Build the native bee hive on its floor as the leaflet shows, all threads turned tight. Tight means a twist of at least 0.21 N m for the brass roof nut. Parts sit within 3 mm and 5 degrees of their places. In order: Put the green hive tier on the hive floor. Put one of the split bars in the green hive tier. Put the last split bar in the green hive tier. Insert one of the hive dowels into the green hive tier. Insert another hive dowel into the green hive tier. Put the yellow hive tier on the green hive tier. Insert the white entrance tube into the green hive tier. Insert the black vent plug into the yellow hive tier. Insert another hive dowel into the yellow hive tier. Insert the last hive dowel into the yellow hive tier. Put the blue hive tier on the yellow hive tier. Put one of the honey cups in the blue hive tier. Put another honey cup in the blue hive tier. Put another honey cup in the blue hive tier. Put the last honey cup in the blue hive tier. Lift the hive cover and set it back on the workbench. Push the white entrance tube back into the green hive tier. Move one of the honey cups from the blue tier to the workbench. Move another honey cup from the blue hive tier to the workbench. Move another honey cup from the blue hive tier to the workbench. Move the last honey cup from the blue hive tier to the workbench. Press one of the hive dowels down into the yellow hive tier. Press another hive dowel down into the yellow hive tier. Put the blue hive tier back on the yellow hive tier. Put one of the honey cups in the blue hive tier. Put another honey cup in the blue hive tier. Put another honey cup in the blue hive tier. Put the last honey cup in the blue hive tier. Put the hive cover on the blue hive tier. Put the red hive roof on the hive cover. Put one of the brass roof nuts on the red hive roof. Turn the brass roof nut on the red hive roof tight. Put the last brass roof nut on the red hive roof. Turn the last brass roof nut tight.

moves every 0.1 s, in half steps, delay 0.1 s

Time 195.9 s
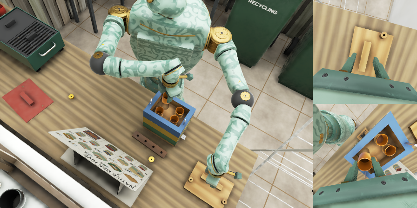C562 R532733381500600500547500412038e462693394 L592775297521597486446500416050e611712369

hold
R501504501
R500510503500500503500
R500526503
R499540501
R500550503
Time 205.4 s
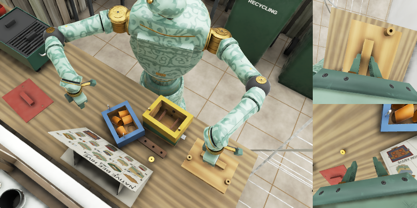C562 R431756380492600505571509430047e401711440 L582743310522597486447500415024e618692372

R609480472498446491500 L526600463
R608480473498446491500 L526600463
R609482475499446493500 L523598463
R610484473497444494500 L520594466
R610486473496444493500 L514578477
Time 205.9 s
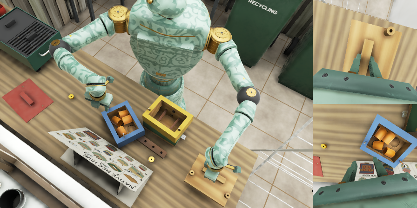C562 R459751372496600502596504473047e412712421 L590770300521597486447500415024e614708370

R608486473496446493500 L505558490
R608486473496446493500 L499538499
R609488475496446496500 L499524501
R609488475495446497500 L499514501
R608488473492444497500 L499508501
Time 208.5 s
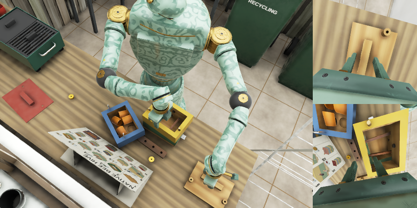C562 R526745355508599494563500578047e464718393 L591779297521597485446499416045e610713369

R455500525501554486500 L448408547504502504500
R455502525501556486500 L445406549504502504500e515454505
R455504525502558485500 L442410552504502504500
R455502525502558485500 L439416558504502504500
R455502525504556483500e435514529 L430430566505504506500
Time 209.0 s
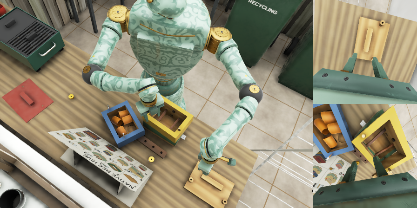C562 R516745361516598488590490542047e447718398 L579756308518598487444499417045e616701371

R455502525505554482500 L421444571505504506500
R455504525505556482500 L415466576505502506500
R455502525507556481500 L411482580504502504500
R455502525508554479500 L409494582504504504500
R455502525510554481500 L408498583505504506500
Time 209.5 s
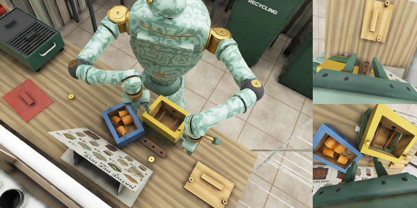C562 R504746367525595481596473492047e430721406 L559744326513599489442499418045e613694370

R456502523510552481500 L408500583
R459502523510550481500 L411500583504502504500
R464500519508542482500 L412500582505504506500
R474500516506530486500e473510535 L418504576
R487500509505516493500 L442516555503502503500
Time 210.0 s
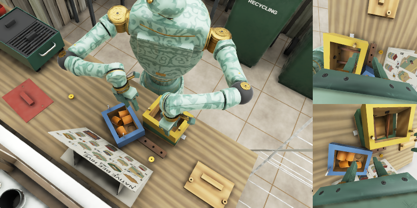C562 R493746373532591475576460450047e417723419 L535744347509599492440499420045e601695368

L469530531
L488526511503500503500
L496514504
hold
hold
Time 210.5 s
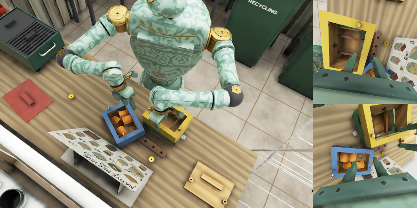C562 R491746373533591475571459443047e415723421 L527749355508600494439500421045e595699367

hold
hold
L500522503
L500544503
L501552501
L501546501
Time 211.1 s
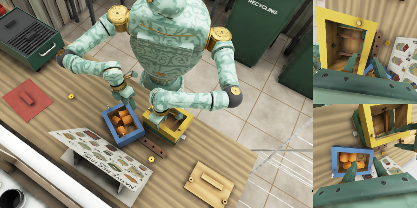C562 R491746374533591475571459444047e415723421 L527753355507600494439500420045e595702367

L501542501
L500538503
L501524501
hold
hold
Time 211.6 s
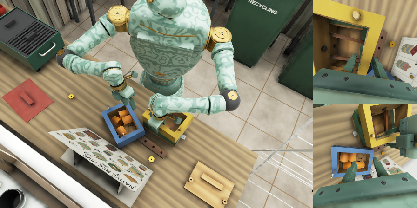C562 R491746374533591475571459444047e415723421 L527764355507600494439500421045e595709367

L500498500500502500460
L500498500500500500460
L499498501500500500466
hold
hold
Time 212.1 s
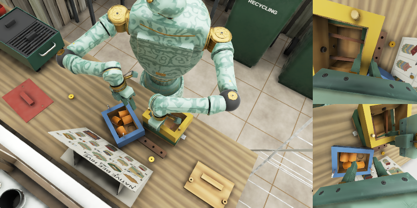C562 R491746374533591475571459444047e415723421 L527764355507600494439500421021e595709367

L501496501501500501500
L501494501503500503500
L503490500505500506500
L501486499507500507500
L500482500508500509500
L500480503508500509500
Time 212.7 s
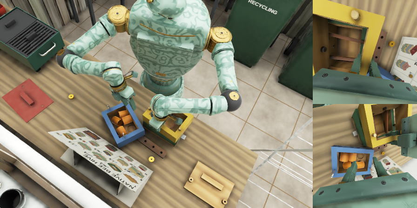C562 R491746373533591475571459444047e415723421 L527763355504600496439499421022e597709367

L501470501505500506500
L503460500
L506448497501500499500
L509450492
L509468495
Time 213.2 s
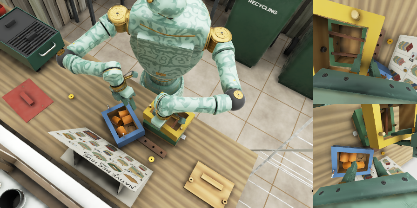C562 R491746373533591475571459444047e415723421 L527755355499600499439499421022e599706367

hold
L501496501
hold
L506496497
L536500471503500497500
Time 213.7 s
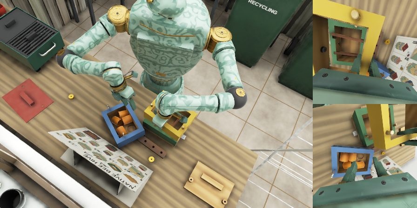C562 R491746374533591475571459444047e415723421 L528751354499600499439499421022e600704367

L565502441
L583504425
R506500500499500499483 L586504422
R530508497495500494500 L585506421
R561516491492502488500 L583506422
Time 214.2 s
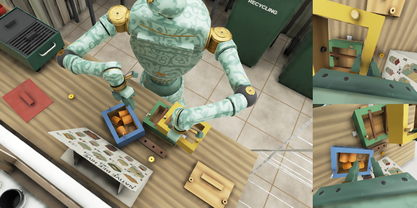C562 R492747373534591474571458444030e415724421 L546753337500600500439500421022e610703369

R589522485491502484500 L586506422
R603524483490502480500 L586506422
R609526483488500478500e566568475 L585504424
R609526483487502477500e572572481 L579504426
R609526483487502477500e576572488 L567504440
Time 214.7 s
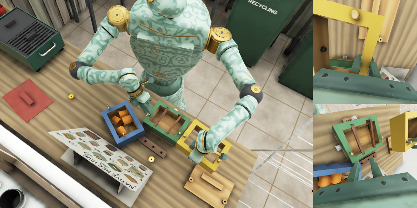C562 R516753369547582467563442447030e428736414 L568755317499600500439500421022e616702371

R609524483487502477500e578568494 L551502455
R606524483486502478500e579564501 L527498476
R600524485487502479500e575558508 L509496492
R574528490491500484500e556546514
R541530495495500491500
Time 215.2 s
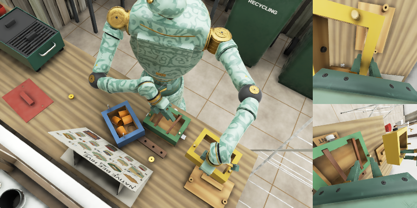C562 R543760364561568459550427453030e448752413 L577756308500600500439500421022e615703370

R517524498496500496500
R507512499
hold
hold
hold
R491514505
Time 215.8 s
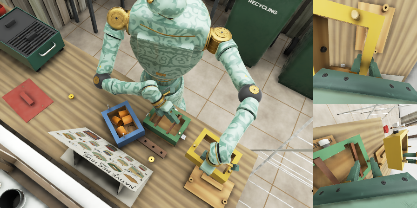C562 R547764363563565457548425455030e452757415 L577756308500600500439500421022e615703370

R487530509
R490536507
R500530500
R507524496
R510518496
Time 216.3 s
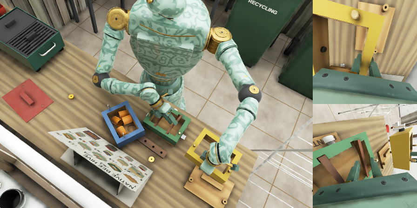C562 R545771364563565457547424455030e450760419 L576756308500600500439500421022e615703370

R507510499
hold
R499498501
R499498501500500500480
hold
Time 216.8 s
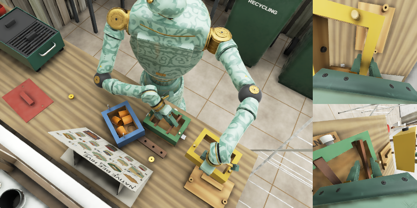C562 R546774363563565457548425455030e451761419 L576756308500600500439500421022e615703370

hold
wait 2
R500496503500500500495
R500494503
R500486500
R500476500
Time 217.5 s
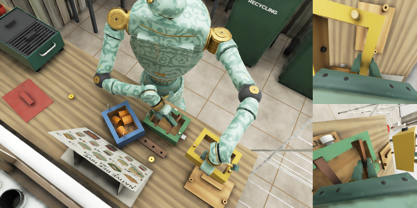C562 R546773363563565457548425455014e451761419 L576756308500600500439500421022e615703370

R501468501
R500466503
R500476503
hold
R500498500
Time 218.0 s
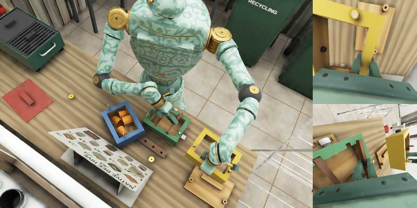C562 R546767363563565457548425455014e451758416 L576756308500600500439500421022e615703370

hold
R499494501501502499500
R499478501507508496500
R499462501516516491500
R501462501531530483500e517498492
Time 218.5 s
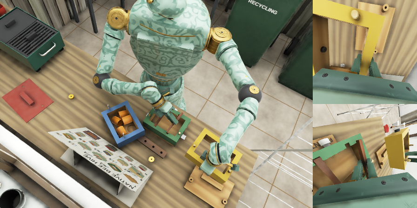C562 R546765363563565457545425452014e452757415 L576756308500600500439500421022e615703370

R500474503541540477500
R500480503544544474500
R499482501544546474500
R500484503544546474500
R500486503544548474500
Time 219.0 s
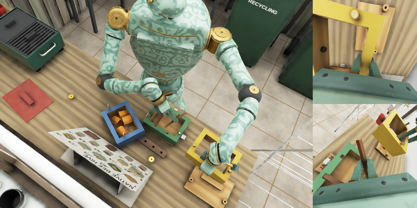C562 R546758363562567459510442419014e456757414 L576756308500600500439500421022e615702370

R500486503544548474500
R500488503544548474500
R499492501545548475500
R500496503544548474500
R500498503542548475500
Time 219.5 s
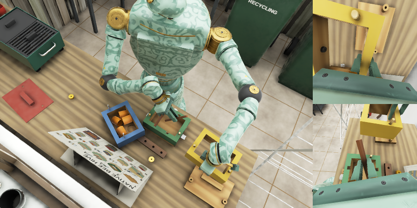C562 R546755363560569460462481409014e461758414 L576756308500600500439500421022e615702370

R499500501542548475500e521514508
R500502503544548477500
R500508503544550477500
R500508503542550475500
R498512504542550475500
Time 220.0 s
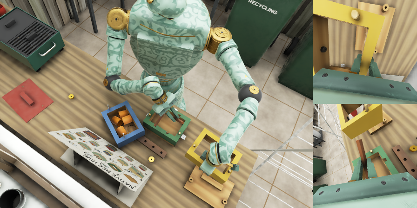C562 R546756364559571462428525436014e465761416 L576756308500600500439500421022e615703370

R497514503542550475500
R499516501541550477500
R500518503541550477500e524518521
R500520503542552478500e526520523
R500520503542552478500e524518521
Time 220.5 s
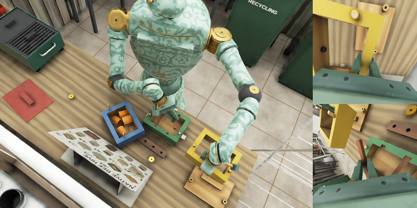C562 R546760364558573463419558488014e470765420 L576756308500600500439500421022e615702370

R500522503539550478500e523518522
R497526503531540483500
R500526503522528488500
R500516503510516493500
R500506503503506497500
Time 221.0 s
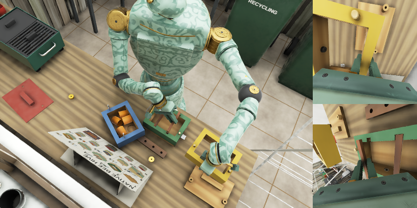C562 R545767364556575464435566537014e475770426 L576756308500600500439500421022e615703370

R499500501500500500500
hold
hold
R501500504504498499500
R503504506507498496500
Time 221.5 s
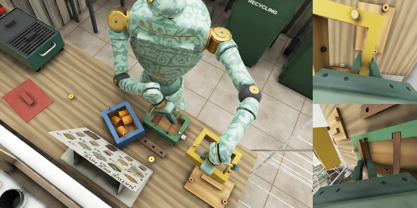C562 R545768364556575464436566539014e475770427 L576756308500600500439500421022e615703370

R503514503509500495500
R500520503509500495500
R499520501
R499514501
R500508500
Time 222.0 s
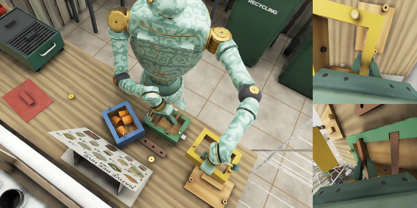C562 R546771364559575470439566543014e475771428 L576756308500600500439500421022e615703370

R499504499
R499506499497500503500
R499508501493500504500
R499510501491500505500
R500508503493500504500
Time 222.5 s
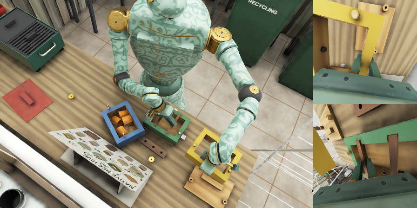C562 R545774364558575468437566542014e475772429 L577756308500600500439500421022e615703370

hold
R501502501499500501500
hold
hold
R500498503500500500514
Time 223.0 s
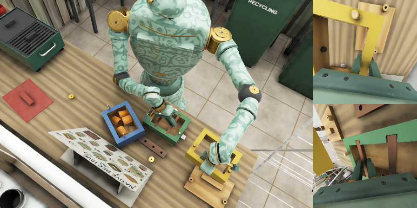C562 R545775364556575465436566540014e475772430 L576756308500600500439500421022e615703370

hold
hold
hold
R499496501
R491482508
R488466516499500501472
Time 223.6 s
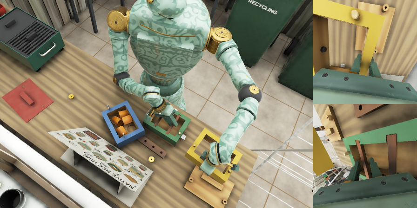C562 R545775364556575466436566540028e475772430 L576756308500600500439500421022e615703370

R501452537500500506500
R518450556501500510500
R531460574502500511500
R539478586504500513500
R541496590503500516500
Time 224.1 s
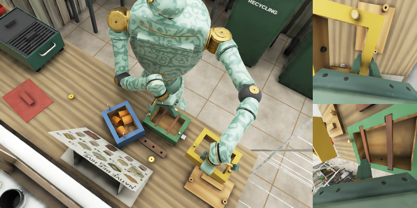C562 R547765375551579466432562540000e477771428 L577756308500600500439500421022e615703370

R538516584503502516500
R525548558502502514500
R511574530502500511500
R502572511
R498552504501498504500
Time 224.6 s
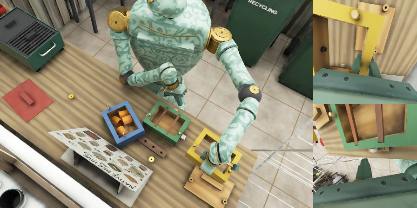C562 R555774392541585467426552542000e482773432 L577756308500600500439500421022e615703370

R499528501
R499512501500500500500
R496504496
R492500491
R492498488
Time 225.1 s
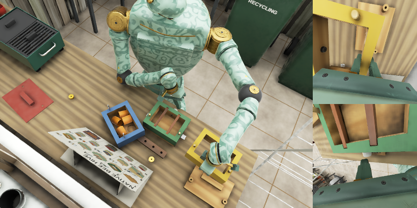C562 R554781392539586467425551542000e478775434 L576756308500600500439500421022e615703370

R492498488
R493498490
R493498493
R496500496
R497500497
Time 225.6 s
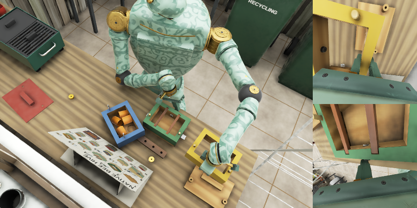C562 R553781388539586467425550542000e477774433 L577756308500600500439500421022e615703370

hold
hold
hold
R500498500e476484470
Re452462438
Re442446423
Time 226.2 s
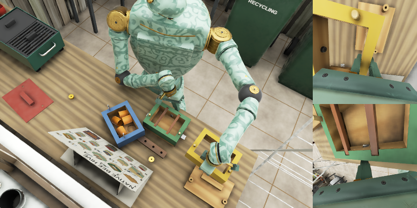C562 R553781388540586468425551542000e475773431 L577756308500600500439500421022e615703370

Re447438424
Re453430427
Re461424430
Re468418435
Re476414441
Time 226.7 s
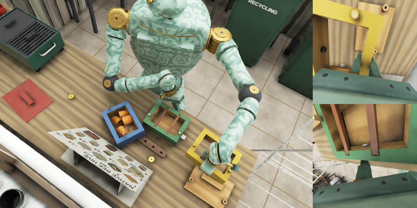C562 R553781388540586468425551542000e463757412 L576756308500600500439500421022e615703370

Re483408445
Re490404450
Re498402456
R497500500e503412465
Re505444479
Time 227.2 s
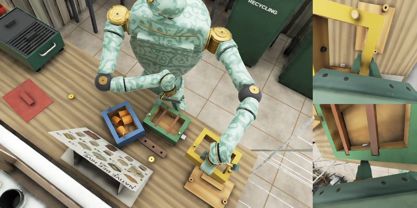C562 R553781388540586468425551542000e459734399 L577756308500600500439500421022e615702370

hold
hold
R504490510499498501500
R510480518497494503540
R509458516494478511540
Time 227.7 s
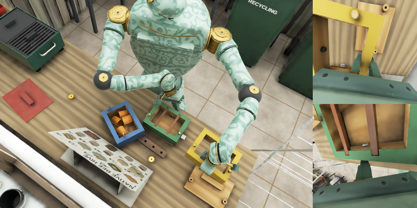C562 R553781389539586468425550542000e460726396 L576756308500600500439500421022e615703370

R502436509490460519535
R498422504487450525500
R496422504487446525500
R486432502487444525500
R470446500487444525500
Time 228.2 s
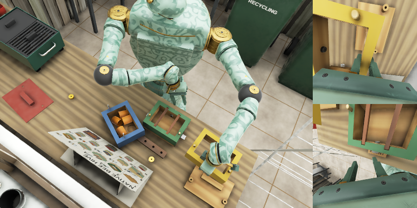C562 R553765391535590473408539509044e463710393 L576756308500600500439500421022e615702370

R449466497489444523500
R432482496490442522500 L495496507
R422494494492442521500e431504516 L478494523501498499500
R417500494492442521500e430510520 L458494543
R415502496492442521500e429510523 L439494563501498499500
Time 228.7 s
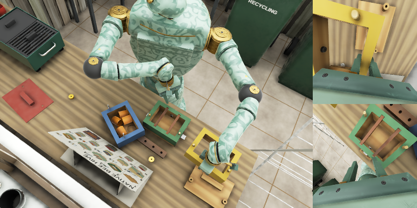C562 R540757390529594480411518458044e452702395 L575756310500600500440500420022e616703370

R415502496493442519500e432510526 L428496575501496499500
R415502493495442518500 L424496579
R414502494496440517500 L424496579503498500500
R414502494496440517500 L422496581503498500500
R414502494496440517500 L422496581503496500500
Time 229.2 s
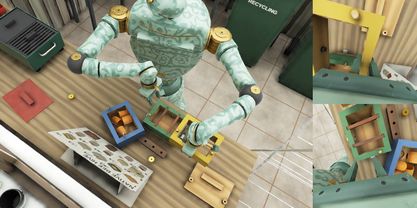C562 R518757388522597488443503418044e434705402 L557756328500600499442499418022e616704370

R415502496498440515500 L422494581
R415502496499440514500 L422496581501498499500
R415500493499440511500 L422496578501496499500
R415500493499438511500 L428498573
R417500494502440511500e460516539 L447506555
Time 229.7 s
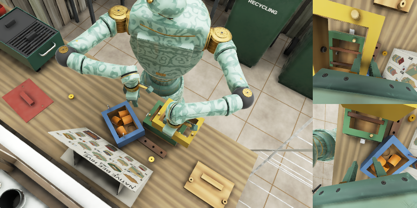C562 R496757386514599496494497400044e420707413 L537756348500600499446499416022e607706368

R421500496502442511500 L468514537503500500500
R435500497502452509500 L483512518
R451500496501464507500 L494504508
R472498499500480503500 L498498504501500499500
hold
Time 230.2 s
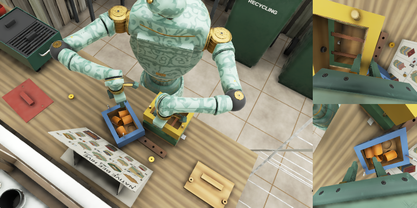C562 R477758385507600502540499408044e412710421 L529759356500600500446500416022e600709367

hold
hold
hold
L500500500
L500504500503500500500
L500510500
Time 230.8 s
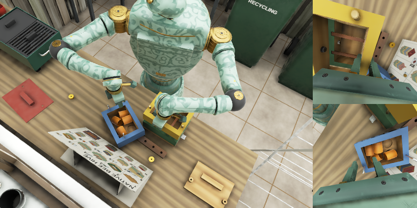C562 R476758385507600502542499409044e412710422 L528759356500600500446500416022e600709367

L501512501
L501514501
L501514504
L501516504
L503516503
